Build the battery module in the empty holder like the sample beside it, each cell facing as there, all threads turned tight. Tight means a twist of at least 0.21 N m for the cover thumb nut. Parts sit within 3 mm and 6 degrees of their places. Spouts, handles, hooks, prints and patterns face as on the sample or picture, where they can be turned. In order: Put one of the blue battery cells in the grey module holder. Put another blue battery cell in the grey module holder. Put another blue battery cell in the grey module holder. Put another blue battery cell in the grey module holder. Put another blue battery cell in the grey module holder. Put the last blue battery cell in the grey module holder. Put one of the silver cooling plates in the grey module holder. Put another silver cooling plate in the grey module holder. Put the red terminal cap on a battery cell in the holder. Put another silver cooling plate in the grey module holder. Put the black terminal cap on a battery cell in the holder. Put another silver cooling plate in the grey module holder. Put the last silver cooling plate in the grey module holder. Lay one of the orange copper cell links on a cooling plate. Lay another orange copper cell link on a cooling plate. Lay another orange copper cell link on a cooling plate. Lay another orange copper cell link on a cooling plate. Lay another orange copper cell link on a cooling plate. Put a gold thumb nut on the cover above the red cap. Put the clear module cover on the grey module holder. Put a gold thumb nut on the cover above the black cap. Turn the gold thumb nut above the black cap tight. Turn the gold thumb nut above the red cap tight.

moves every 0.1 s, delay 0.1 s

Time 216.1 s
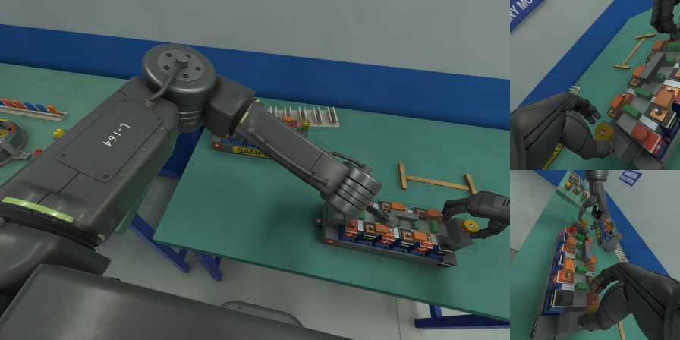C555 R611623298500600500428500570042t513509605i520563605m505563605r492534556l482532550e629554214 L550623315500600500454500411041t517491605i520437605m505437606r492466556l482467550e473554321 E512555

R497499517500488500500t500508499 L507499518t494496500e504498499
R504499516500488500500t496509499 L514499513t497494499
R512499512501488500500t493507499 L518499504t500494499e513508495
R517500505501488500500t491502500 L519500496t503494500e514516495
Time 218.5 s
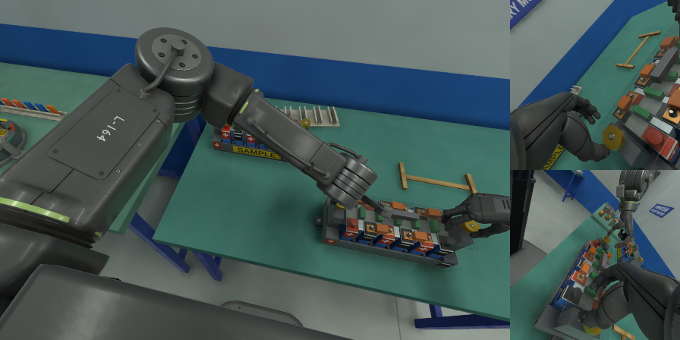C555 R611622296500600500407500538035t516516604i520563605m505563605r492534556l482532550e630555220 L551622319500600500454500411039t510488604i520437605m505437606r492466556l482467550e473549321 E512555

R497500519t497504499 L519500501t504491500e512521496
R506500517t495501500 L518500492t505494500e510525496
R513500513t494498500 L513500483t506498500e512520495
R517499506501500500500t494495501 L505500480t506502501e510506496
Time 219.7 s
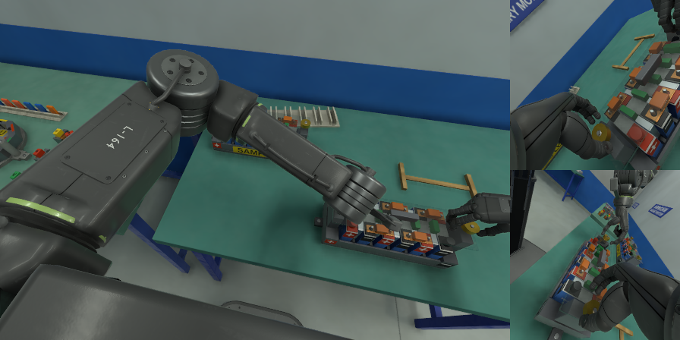C555 R614623295500600500407500538041t511509605i520563605m505563605r492534556l482532550e630555220 L552623312500600500454500411039t514489605i520437605m505437606r492466556l482467550e474555320 E512555

R483499509t501508500 Lt499496500
R489499515t499508499
R495499519t496510499 Lt501497499
R504499520t493509499 Lt501497499
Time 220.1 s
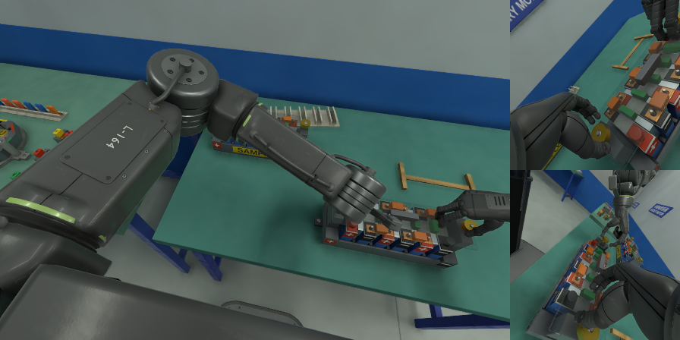C555 R609623298500600500407500538038t520512605i520563605m505563605r492534556l482532550e629555222 L552623313500600500454500411037t512487605i520437605m505437606r492466556l482467550e474555320 E512555

R513499516
R519500508t490499500 Lt500498500
R520501498t492495501 Lt499497500
R517500489t494492501 Lt499496500
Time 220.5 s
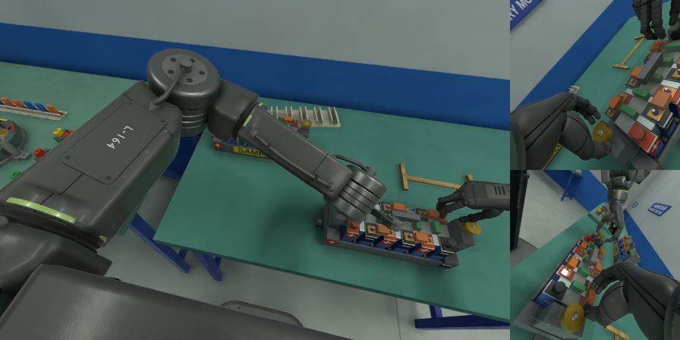C555 R614622302500600500407500538025t512525603i520563605m505563605r492534556l482532550e630556226 L552623312500600500454500411038t514487604i520437605m505437606r492466556l482467550e474555319 E512555

R511500482t498490501 Lt499495500
R505499482t501490501 Lt499494500
R501499487t505491501
R499499493t507495501 Lt500494499
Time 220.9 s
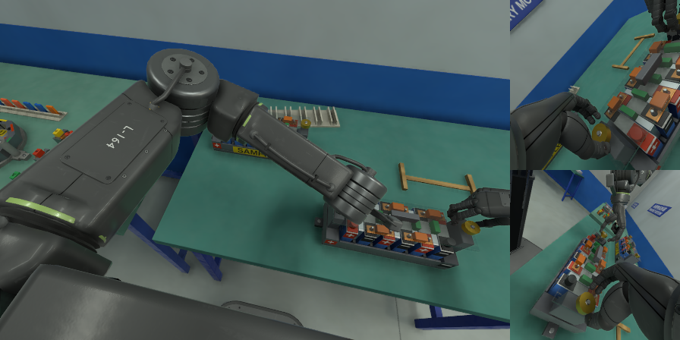C555 R617623298500600500407500538036t505514604i520563605m505563605r492534556l482532550e629556223 L552623312500600500454500411037t512486605i520437605m505437606r492466556l482467550e474555320 E512555

Rt506499501
Rt503503500 Lt501494499
hold
hold
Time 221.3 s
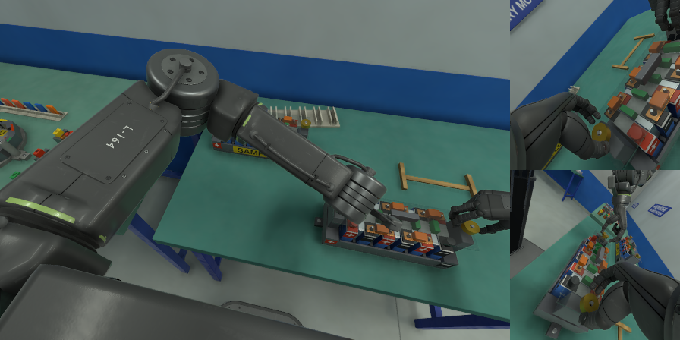C555 R617623297500600500407500538037t512513605i520563605m505563605r492534556l482532550e630556222 L552623312500600500454500411036t512486604i520437605m505437606r492466556l482467550e474555320 E512555

R502500498t500503500 L497500497
R504500498500499500500 L496500495500499500500
R504500498t500503500 L496500495500498500500
R501500498500498500500t500501500 L498500496500498500500
hold
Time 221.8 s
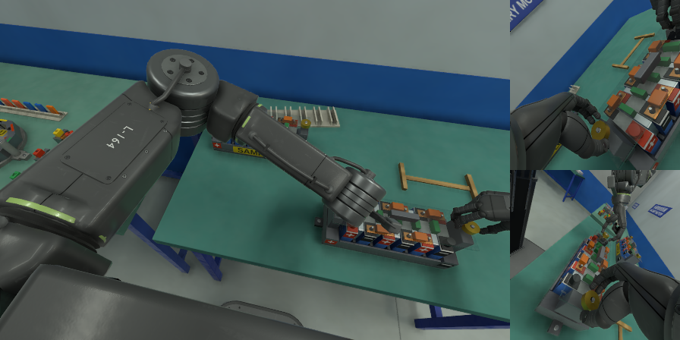C555 R618623297500600500407500537035t512516605i520563605m505563605r492534556l482532550e630556222 L551623311500600500455500411033t513482604i520437605m505437606r492466556l482467550e474555320 E512555

R499499499e500497504 Le502501500
Lt500499500
Rt500502500i500498500m500498500 Li500501500m500502499
Rt500505500i500495500m500495500 Lt500502500i500505500m500506499
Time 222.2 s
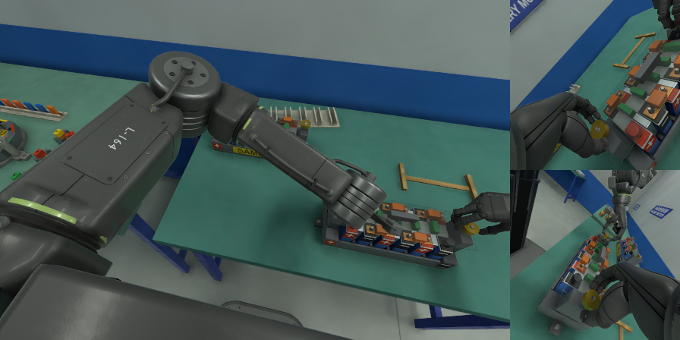C555 R619624296500600500407500536034t512516605i520563605m505563605r492534556l482532550e629556222 L551624311500600500456500410031t513481604i520437605m505437606r492466556l482467550e474556320 E512555

Rt500505500i500495500 L498500499500499500500m500505500
Rt500505500i500495500m500495500 Li500505500m500504500
Rt500503499i500499499m500499499 Lt500498500i499501500m500500499
Rt501513496i500495498m500495498r500500498l500501499 L499499499t501487498i499505499m500504498r500500499l501500499
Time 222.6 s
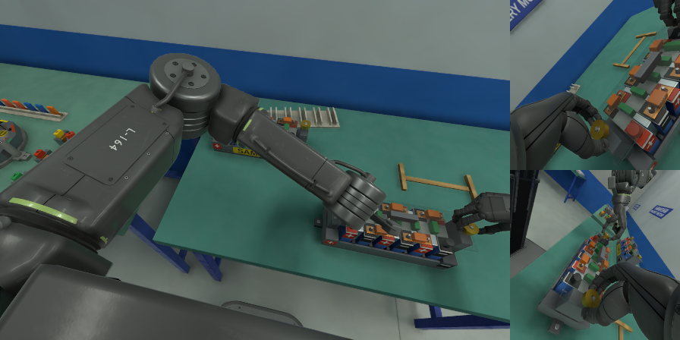C555 R619624296500600500407500536025t513520605i520558605m505558605r492534556l482532550e629556222 L551624311500600500457500410028t513483604i520442605m505442605r492466556l482467550e474556319 E512555

R499499499500501500500t502521493i499490497m500492497l500500498 L499499499500502500500t502476493i498510497m500510496r500500497l501500498
R498499499500518500500t503525491i499488497m500489496r500500497 L499499499500517500500t503471489i498514495m499513495e491488504
R498499499500540500500t503525491i498487497l501500498 L499499500500537500500t503475491i499512496m499511496l500500498
R498498499500557499500t504525491m500489496r500500498l501500498e495498458 L498499500500553500500t503473490i499513496m500513496r500500498l500500498e471478509
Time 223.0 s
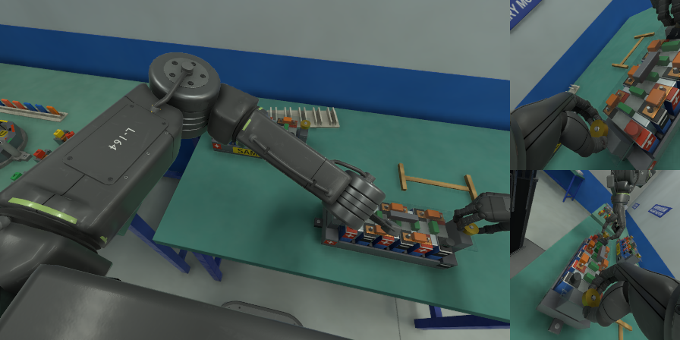C555 R619624296500600500408500540021t512523604i520557605m505556604r492534554l482533548e629555221 L551624310500600500452500412022t513478604i519444605m505444604r492466553l483467548e473555320 E512555

R499499498500564499500r500500498e493500457 L498498500500559499500t502472489i499513496m500513495r500500498e479485506
R499499499500563500500t504522493i499489497m499491497r500500498l500500498 L498499500500559499500t501475491i498512497m500512496r500500498l501500498
R498499499501560501500t504518494i499491497m499492497r500500498l500500498 L498499500500556499500t500479493i498510497m500510496r500500498e485485502
R498499499501555501500t503515496i499492498m499494498r500500498e496502485 L498499499500552499500t499483495i498508498m500508497r500500498l500500498e498480499
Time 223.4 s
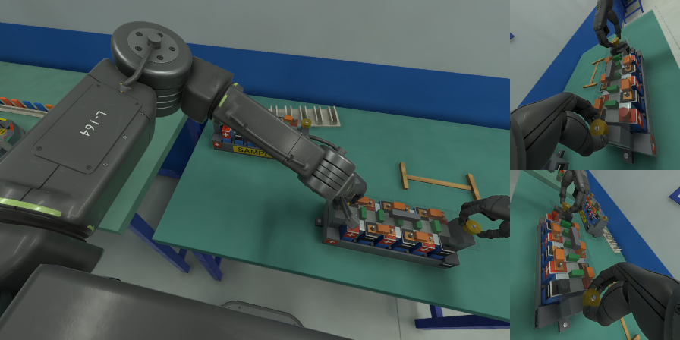C555 R619622296501600498457502590021t512523604i520557605m505556604r492534551l483533546e628554207 L551622310499600500409499459021t514477604i520444605m505444604r492466551l482467546e464547322 E512555

R498499499501551500500t503513496i499493498m500495498r500500498l500501498 L499499501500546499500t499486496i499507498m500508497r500500498e499496500
R498499500501547499500t503512497r499501498 L500499501500542499500t499488497m500507498l500499499e492527503
R498499500501549499500t503512497 L500499501500544499500m500508498r499499498l500499499
R498499501501555499500t503512497i498492498m500493498l500501499 L499499500499551499500t499487496i499506498m500506498
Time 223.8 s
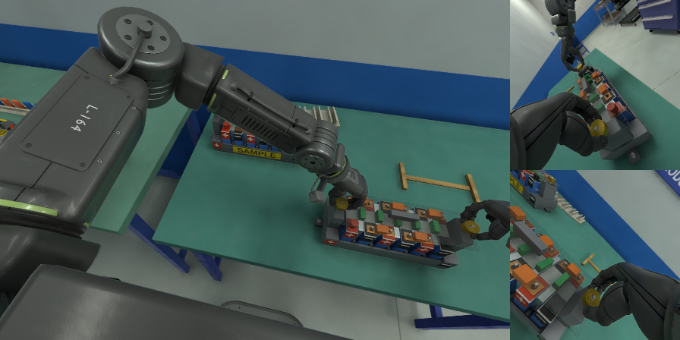C555 R618623296499600499519501598022t512523604i521558605m505557604r492534549l482534544e626555203 L551623311499600501401499516022t514478604i520444605m505444604r492467549l482467544e462546323 E512555

R499498501501554499500t503514496i498491498r500501499 L498499500499550499500i499505499l500499499
R499498500501540498500t504515496m500492498 L499499499499537498500t498487496i499506499r500499499
R499498500500525498500m500493498r500501499 L499499499499523499500t498484495i499508498m500508497
R499498500500515499500m500494498r500501499l500501500 L499499499500514500500t498483495i499509498r500499500
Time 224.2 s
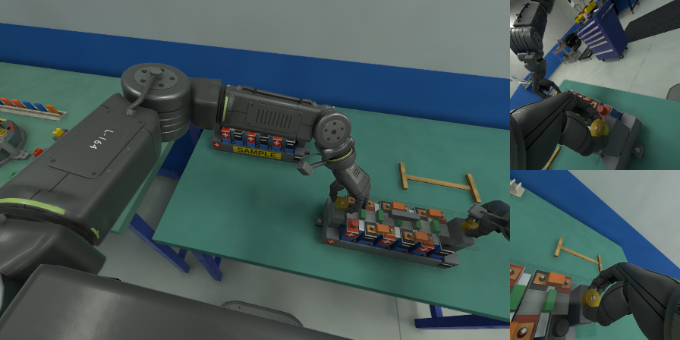C555 R619623296499600500571500571021t512522604i520557605m505556605r492535548l482534543e629555212 L551623311500600500424500565022t514478604i520443605m505443605r491465547l482465543e463562322 E512555

R499498500500512500500 L499499499500512500500r500499500
R499498500500512500500t504514496i499493498m500495498 L499499499500511500500i499508498
R499498500499512499500t504513496 L499499500500511500500
R499499500499512499500 L499499500500511500500t498485495i499507498
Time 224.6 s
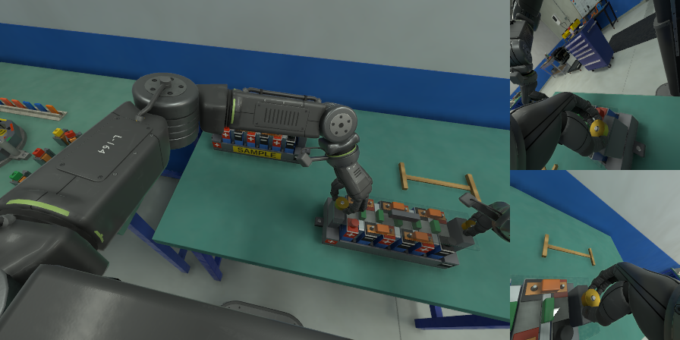C555 R619623296499600501582500558022t512522604i520557605m505556605r492536547l482535543e629555216 L551623311500600500436500577022t513478604i520444605m505444605r492464547l482465543e466564321 E512555

R499499500500511499500t503513497 L499499500500510500500e510500497
R498499500500511500500t503514496 L499499499500510500500t498486496i499506498m501507497e510496497
R495500502500511501500t503516496e501489520 L499499499500510500500e508496497
R498499500499511500500t503512497i499494499m500496499e501479523 L499499500500510500500t499489497i499505499m500505498e508499497
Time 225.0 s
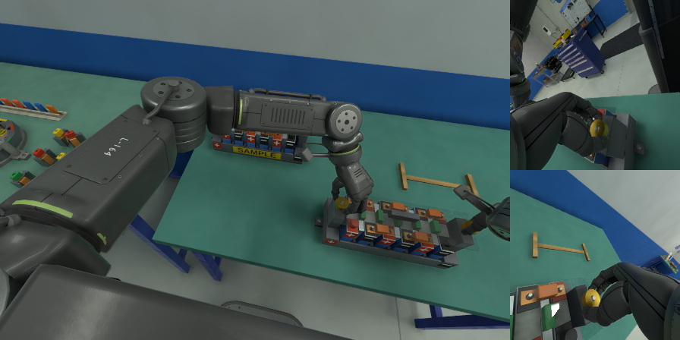C555 R619623296500600501589500546022t512522604i520557605m505556605r492536547l482535543e630555220 L551623311500600500446500584022t513478604i520444605m505444605r492464547l482465543e469565320 E512555

R500498499500508499500t502503500i500498500m500498500 L499499500500507500500t500496499i500502500m499502500
Rt502498500i500499500m500499500 L499499500t501500500i500499500m499500500
Rt501498500i500501500 Lt500501500i500499500m500499500
R500499500499496500500t501498500i500502500m500501500 L499500499501496500500t500502500i500498500m500498500
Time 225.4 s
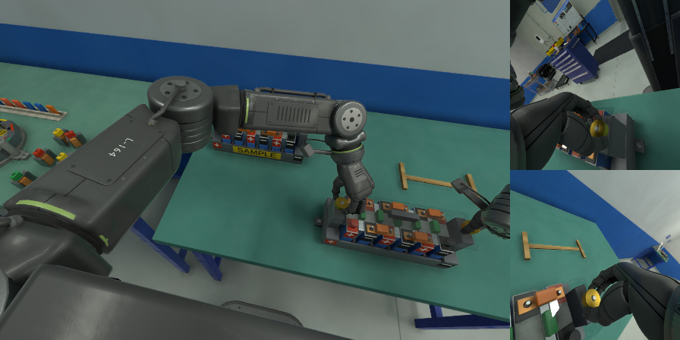C555 R618623296500600501593500536024t511521604i520558605m505557605r492536547l482535543e630550225 L551623311500600499454501589024t514479604i521443605m505443605r492464547l482465543e472565319 E512555

R499500500499477500500t501498500i500503500m500502500 L499500499501478500500t499503500i500498500m500498500
R498500499500457500500t501495500i500504500m500505500r500499501l500499501e497524451 L498500499501457500500t499504500i500496500m500496500e469485510
R498499498500444500500l500500502 L498499499500443500500m500497500
R500498497501440500500t501497500i500502500r500498505l500499503e491516448 L498498499500439499500t500502500e479452508
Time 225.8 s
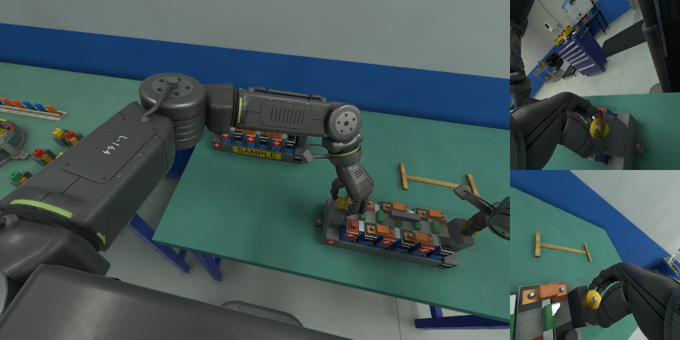C555 R618623297499600499583501556030t512518604i520561605m505560605r492536547l482535543e629553218 L551623311499600501435499576030t513482604i521440605m505440605r492464547l482465543e466563320 E512555

R501498497501444500500t500499500i500501500r500499504l501497503e492501465 L498498498500444499500t500501500i499499500r500500501l500500502e495447501
R501498498502450500500m501501500l501498504 L498498498499451499500i499499500m500499500r500502505l500501503e499460500
R501498500502455500500r500500502 L498499497498456499500r500501504l500502505
R500498501501454500500t500501500l500500502 L499499498499454499500l500501503
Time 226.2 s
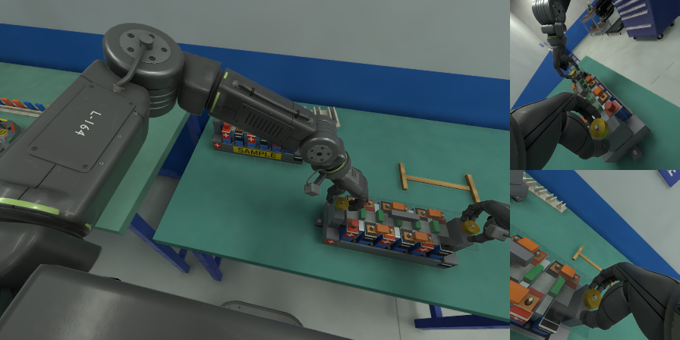C555 R618624296499600499529502596035t512515604i520563605m505563605r492534552l482533547e627556204 L551623311499600501402498519034t513484604i520438605m505438605r492465549l482466545e462547323 E512555

R500499500501451500500r500500502 L499499500500450499500r500500502l500500502
R500499500501446500500l500500501 L500498501501444498500l500500501
R499498500502441500500r500500502l500500501 L501498501501439498500r500500502l500500501
R499498501502437501500 L501498500501444499500t500496500i500505500m501504500r500500503l501501502e526523494
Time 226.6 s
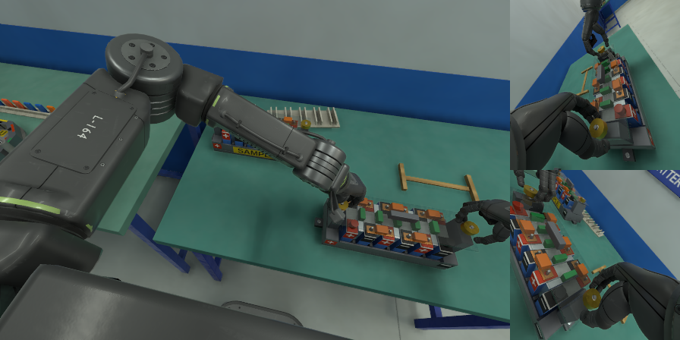C555 R619624296500600498472502596035t512516604i520563605m506563605r492534554l482533549e627555205 L551624311499600499408499462034t513484604i520437605m505437605r492466553l482467548e462553323 E512555

R498497501501434501500 L500499499501463499500
R497498500501442501500t500504500i500495500m500496500r500500501 L499499500501482500500t500496500i500505500m500505500
R496497500501462501500t500505500m500495500 L498500500t500497500i500504500m500505500
R496498499500482500500i500494500m500495500 Lt500495499i500503499m500502499
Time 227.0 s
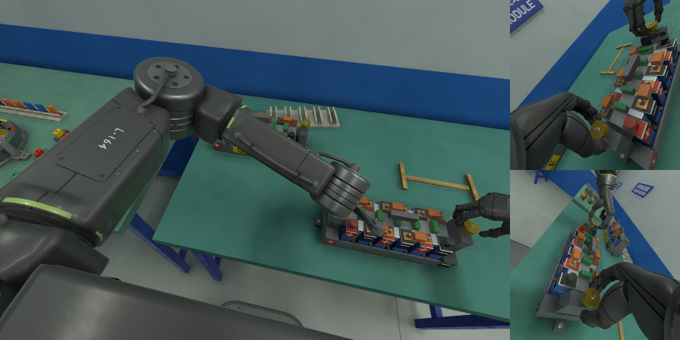C555 R619624297500600500419500559034t512516604i520563605m506563605r492534555l482533550e629554219 L551623311501600500437500423028t513481604i520441605m506440605r492466555l482468550e468559321 E512555

Rt500504500i500496500m500495500 Lt501483496i499507498m500506498r500500498l500499498
Ri500498500m500499500 L499499498500508500500t502477492i499510496m499508496l501500498
Rt501512497i499495498m499496498r500500498l501500499 L499499499500527500500t502477492i498511496m499509496r500500498l501500498e485491504
R499500499500509500500t502518495i499491497m499493497l501500498 L499499499500546500500t503477492i498513496m500510496r500500498l501500498
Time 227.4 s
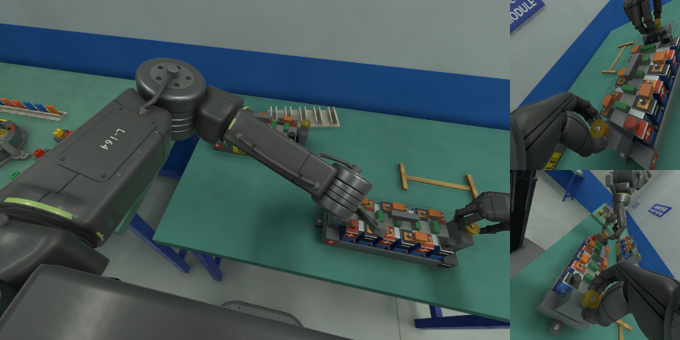C555 R619623296500600500407500537025t512520605i520557606m506557605r492534556l482533550e630554222 L551623311500600500437500422022t513478604i520444605m505444604r492466554l482467548e468559321 E512555

R499500499500529500500r500500497 L499499499500557500500t503475491i498514496m500511496r500500498l500500498e478475506
R499499499500547500500t502517495i499490498m500493498l501500498 L498499499500558500500t503476491r500500498l500500498
R499499499500553500500r500500498l501500498 L498499499500553500500t502478493i499513497m500509497r500500498l500500498
R499499498501550500500t503518495i498490497m500493498r500500498 L499499499500547499500t502481494i499511497m500509497r500500498e504480498
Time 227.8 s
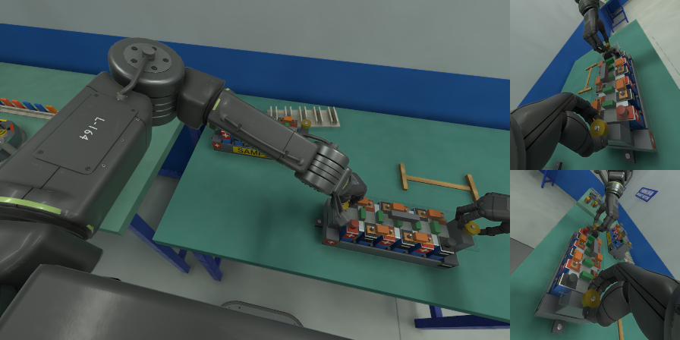C555 R619624296500600499421501561021t512522604i520556605m505556604r492534553l483533548e629554215 L551624310499600500404499471021t513477604i519443605m505444604r492466552l483467546e461551322 E512555

R499499498500549500500r500500498l500500498e494502473 L500499500500544499500t501484495i499510497m500508497r500500498l500499498e497515501
R498499499500551500500 L500499500500546499500t502487497i499509498m500506498r500500498
R498499499500553500500t503514496i498491498m500493498r500500498l500500498 L499499500499549499500t501488497i499508498r500499498
R498500499501555500500t503513497m500494498r500500498 L498499499499552499500t500489497m500504499l500499499
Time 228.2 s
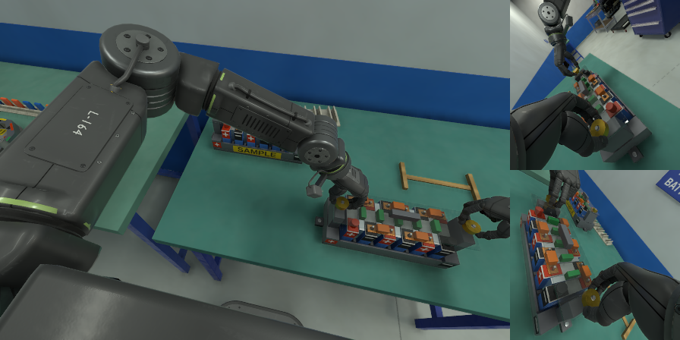C555 R619623296500600499471501596021t512522604i520557605m505556605r492534551l483533545e627555205 L551623311499600501404499526022t514478604i520443605m505445604r492466549l482467544e460551323 E512555

R498499499501557500500t503511497l500501499 L498499498499553500500t498490498
R499499500501560500500t503510497i499492498m500495498r500501498l500501499 L498499498500556500500r499499499e540518489
R499499500500563499500t503510498i499493498 L498499499500558500500t499489497m500505498l500499499
R499499500501553498500i499492498l500501499 L498499499500546499500
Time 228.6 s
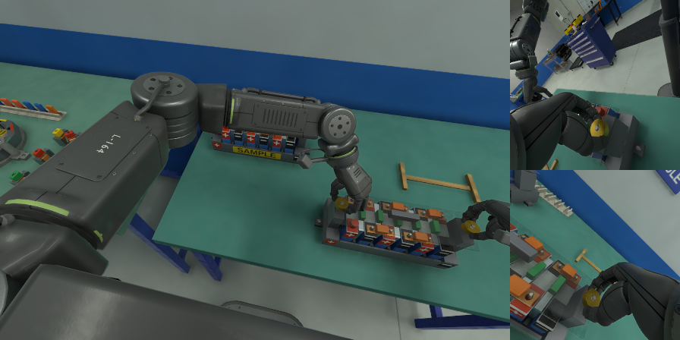C555 R618623296499600499537501593022t512522604i520557606m505556605r492534549l482533544e627555205 L551623311499600500438500578022t513478604i520443605m505444605r492465548l482466543e467564321 E512555

R499498500500537498500t503512497i499492498r499501499 L498499499500526499500
R499498499500523499500 L498499499500510500500r500499499
R498498499499517499500m500496499l500501500 Lt498487496i499510497m500505498
R499499499499515499500r500501499 Lt498486496m501506498
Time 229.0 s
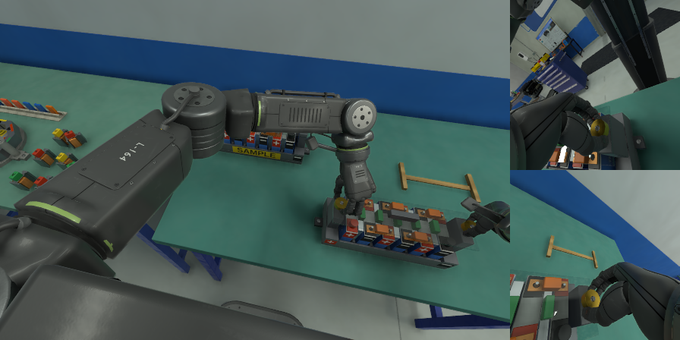C555 R618623296499600501578500563022t512521604i520556605m505556604r491535547l482534543e629555214 L551623311501600500474501597022t514478604i519443605m505444605r491464547l482465542e476566317 E512555

R499499499499514499500
R498499499499514500500
R498499500499514500500t502511497i499494498m500497499e501494518 Le502500500
R495500501500513501500e501485524 Le502501499
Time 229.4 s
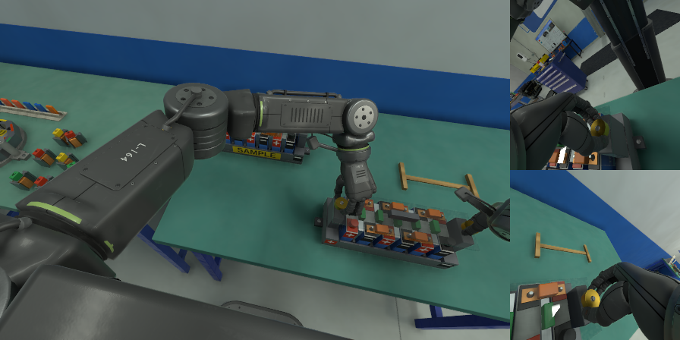C555 R618623296500600500587500548022t512521604i520556605m505556605r492536547l482535543e629555219 L551623311500600499474501597022t514478604i519443605m505445605r491464547l482465542e477566317 E512555

R498499500500512500500i499493498e499475524 Le501498499
R500498499500509499500t505512497i499492498m500494498
Rt506515496i499490497m500491497 Lt497486496m500505498
Rt506516495
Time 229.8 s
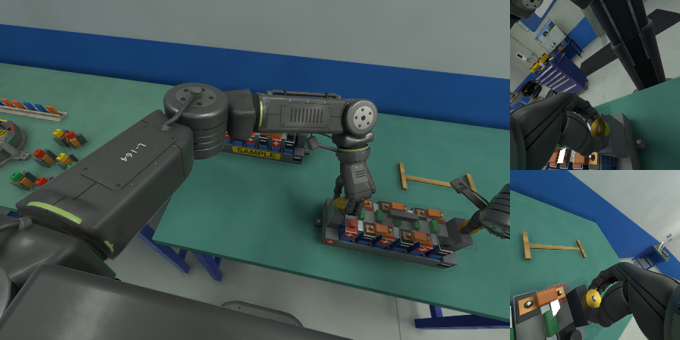C555 R618623297499600501594500535022t510522604i520556605m505557605r492536547l482535543e629549226 L551623311500600500474500597022t514478604i519443605m505445605r491464547l482465542e477566317 E512555

Rt505517496m500493498
Rt505516496m500494498
Rt503511498i499494499m500496499 Lt498491498i500506499m500503499
Rt501503500i500499500m500499500 Lt499498500i500501500m500501500
R499499499499499500500t500499500i500501500m500501500 L497500499t500501500i500499500m500499500
Ri500501500m500502500 L497500499501499500500t500501500i500499500m500499500
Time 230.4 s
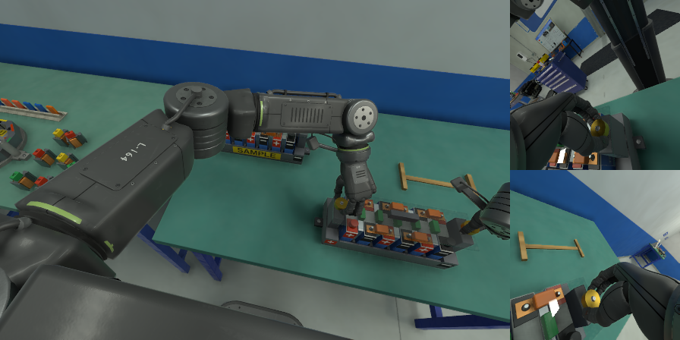C555 R618623296500600501594500534023t511520604i520556605m505556605r492536547l482535543e629549227 L551623311500600500474500597023t514479604i519443605m505444605r491464547l482465542e477566317 E512555

R498499499500493500500t500499500i500502500m500502500e501508491 L498500499501493500500t500502500i500498500m500498500
R498499499500473500500t500498500i500503500m500503500 L498500499501475500500t500502500i500498500m500498500
R498500499500452500500t501496500i500505500m500504500r500500501l500500501e497527445 L498500499500457500500t500504500i500496500m500495500r500500501l500501501e464493513
R499499498500439500500t501497500m500505500r500498505l500500503 L498499499500444499500m501495500r500503503l500502504
